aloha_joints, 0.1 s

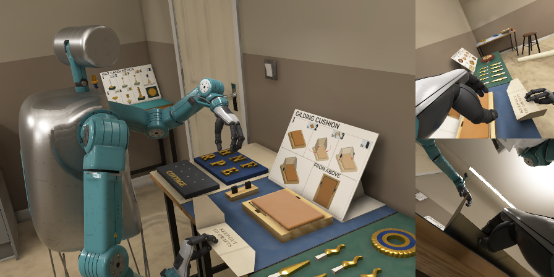R joints -14 19 -33 68 33 92 -17, 312 -229 822, 100 1 1, -1 -8 100, 0, tips 15 41 124, 21 52 126, 4 53 125. L joints 67 0 -45 82 73 -83 -4, 451 -110 1059, -29 -20 -94, -31 94 -10, 44, tips 15 -18 124, 21 -76 125, 4 -77 125. Torso joints 325. Base. Camera -104 -1216 1519, 39 86 -32, 89 -44 -11
[1.168, 0.004, -0.782, 1.427, 1.278, -1.455, -0.064, 0.46, 0.015, -0.018, 0.124, 0.021, -0.076, 0.125, 0.004, -0.077, 0.125, -0.245, 0.328, -0.569, 1.191, 0.576, 1.606, -0.288, 0.00, 0.015, 0.041, 0.124, 0.021, 0.052, 0.126, 0.004, 0.053, 0.125, 0.325, 0.000, 0.000, 0.000]

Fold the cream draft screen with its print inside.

[1.167, 0.004, -0.782, 1.424, 1.278, -1.454, -0.067, 0.46, 0.015, -0.017, 0.124, 0.021, -0.076, 0.125, 0.004, -0.077, 0.125, -0.307, 0.286, -0.574, 1.369, 0.760, 1.564, -0.086, 0.01, 0.017, 0.055, 0.119, 0.020, 0.041, 0.121, 0.004, 0.048, 0.123, 0.326, 0.000, 0.000, 0.000]
